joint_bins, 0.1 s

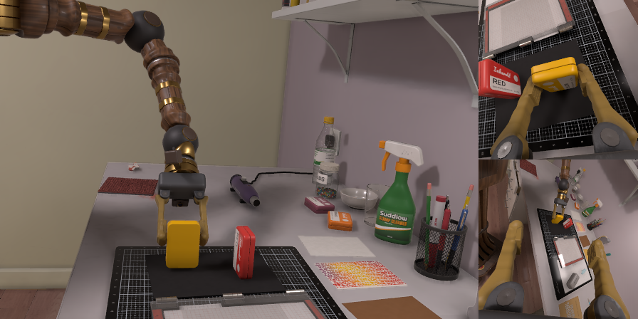R joints 143 50 31 120 14 -42 51, 377 -102 388, -9 91 -40, 89 26 38, 100. L joints 91 78 43 104 2 -12 -117, 426 343 69, 51 -57 -65, -74 -67 0, 55. Torso joints 433. Camera 918 -314 392, -50 84 -21, 85 52 8

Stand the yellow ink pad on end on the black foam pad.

128 128 128 128 128 128 128 255 126 128 129 128 129 128 127 116 128
